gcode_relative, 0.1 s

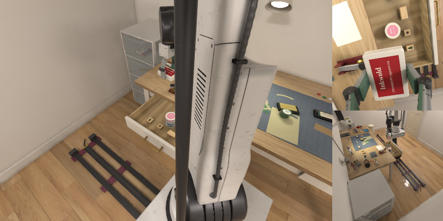R 461 -362 333, 0 0 -100, 1 100 0, 63. Base. Camera 32 140 780, 45 -50 -74, -75 -66 0

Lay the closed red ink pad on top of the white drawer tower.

G91 G1 X0.0 Y0.0 Z0.0 A0.0 B0.0 C0.0 S59.0
M100 (base) 18.5 1.9 -1.1
